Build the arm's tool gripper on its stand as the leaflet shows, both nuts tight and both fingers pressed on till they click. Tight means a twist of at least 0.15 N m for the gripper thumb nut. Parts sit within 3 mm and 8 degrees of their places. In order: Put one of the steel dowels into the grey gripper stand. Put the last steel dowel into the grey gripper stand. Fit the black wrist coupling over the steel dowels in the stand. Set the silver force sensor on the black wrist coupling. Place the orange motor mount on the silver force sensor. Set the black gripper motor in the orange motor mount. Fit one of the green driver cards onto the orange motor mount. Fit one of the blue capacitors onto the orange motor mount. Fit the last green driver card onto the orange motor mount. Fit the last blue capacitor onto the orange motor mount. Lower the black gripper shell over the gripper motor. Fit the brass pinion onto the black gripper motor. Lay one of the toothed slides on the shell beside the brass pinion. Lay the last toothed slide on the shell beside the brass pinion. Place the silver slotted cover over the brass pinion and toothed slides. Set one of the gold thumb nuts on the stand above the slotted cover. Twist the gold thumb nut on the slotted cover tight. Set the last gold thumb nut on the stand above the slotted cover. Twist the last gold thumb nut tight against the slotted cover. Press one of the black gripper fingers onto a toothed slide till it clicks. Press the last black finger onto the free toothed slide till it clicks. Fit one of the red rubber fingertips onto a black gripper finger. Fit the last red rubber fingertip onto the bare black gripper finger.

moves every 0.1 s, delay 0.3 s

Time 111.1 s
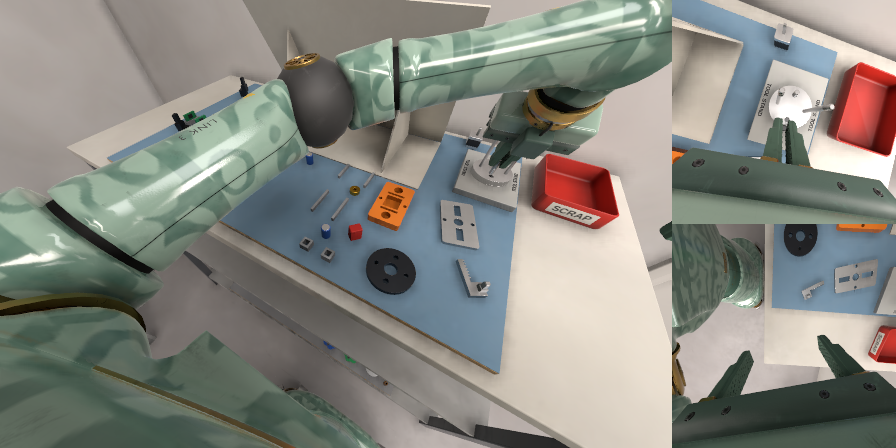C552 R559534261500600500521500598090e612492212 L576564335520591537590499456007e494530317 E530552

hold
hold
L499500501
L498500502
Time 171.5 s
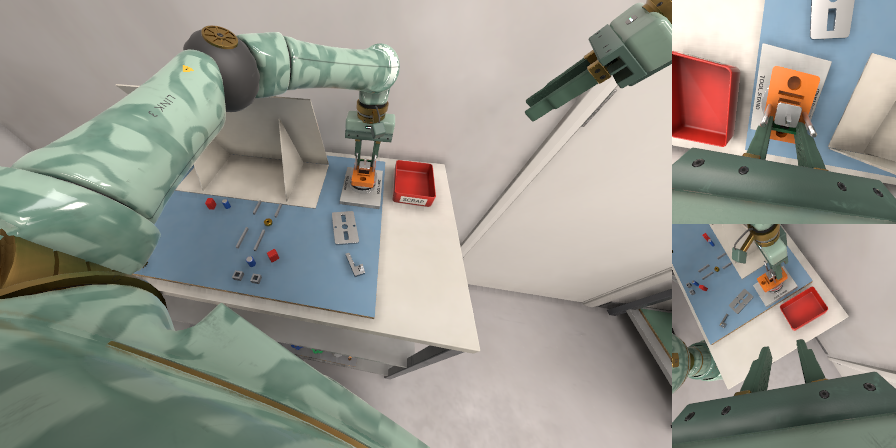C552 R579545343457587524549501587036e595514259 L521596376501600499401501517031e463528335 E530552

hold
L499500500500500500515
L500500500500500500508
hold
L500500499
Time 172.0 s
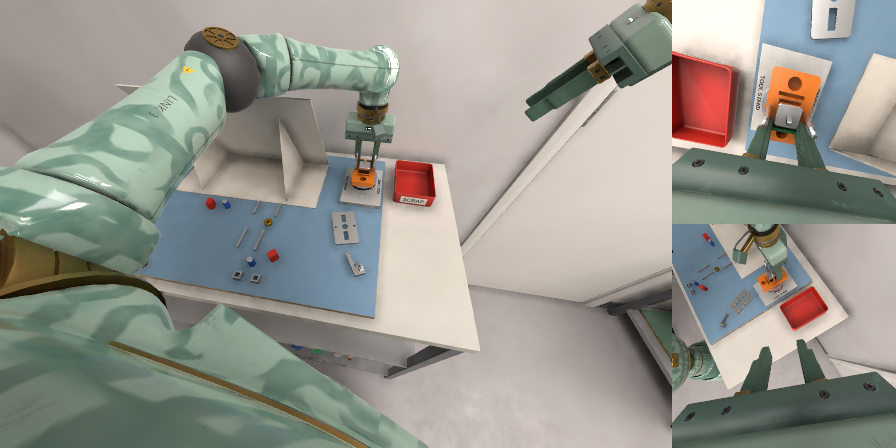C552 R579545343457587524549501587036e595514259 L521597376501600499401501517031e463528335 E530552

hold
hold
hold
L500495500
L500489500
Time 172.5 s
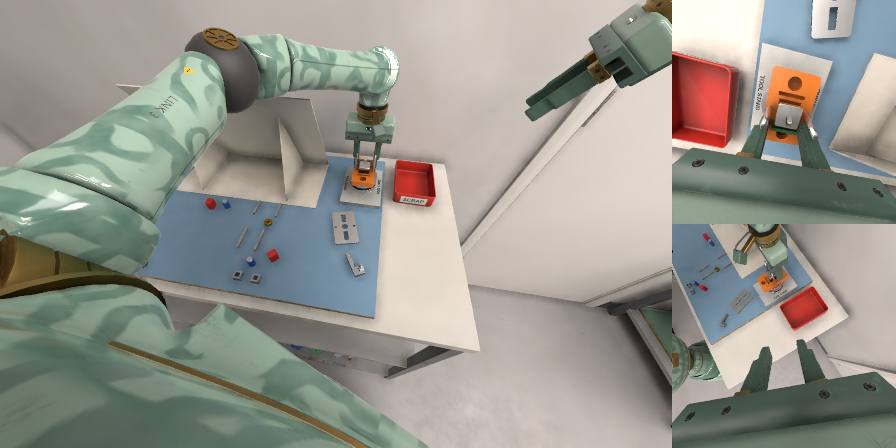C552 R579545343457587524549501587036e595514259 L521597376501600499401501517039e463529335 E530552

L500480499
L500472498
L499468495500501500500
L498469491500502500493e492478496
L497477482501504500500
